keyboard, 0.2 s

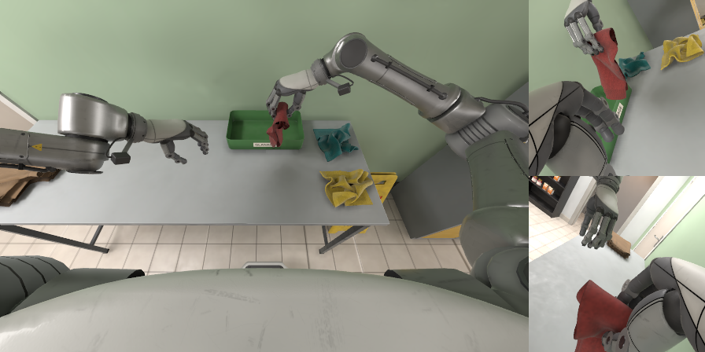R 51 372 466, -24 97 0, -97 -24 0, 10, tips 17 39 133, 24 66 135, 6 66 134, -11 63 132. L -212 411 337, 11 99 8, -81 14 -57, 50, tips 13 -18 134, 25 -84 135, 7 -84 135, -12 -84 132. Base. Head 0 57. Camera 1454, 0 84 54, 100 0 0

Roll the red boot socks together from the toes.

R> x10 L> x1
